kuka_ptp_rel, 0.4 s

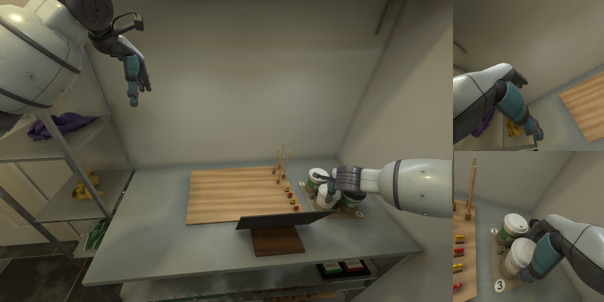R joints 101 74 -120 108 28 -63 104, 632 -545 127, 11 -11 -99, 74 -65 15, 88, tips 21 5 153, 34 114 155, 9 113 154. L joints 90 39 -46 100 56 -103 43, 743 196 562, 0 0 -100, -100 0 0, 119, tips 22 14 152, 30 -130 154, 6 -130 154. Torso joints 551. Base. Camera 139 -10 747, 81 -10 -58, -12 -99 0

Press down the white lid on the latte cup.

R: PTP_REL {A1 1.50, A2 1.46, A3 1.53, A4 1.60, A5 1.84, A6 -1.53, A7 -2.79}
R: GRIP(101.8)
R: SET_thumb({thumb_x -0.1, thumb_y -5.6, thumb_z 0.0})
R: SET_index({index_x 0.1, index_y 3.3, index_z 0.1})
R: SET_middle({middle_x 0.0, middle_y 5.2, middle_z 0.0})
L: PTP_REL {A1 -0.02, A2 0.04, A3 0.02, A4 0.08, A5 0.03, A6 -0.02, A7 0.03}
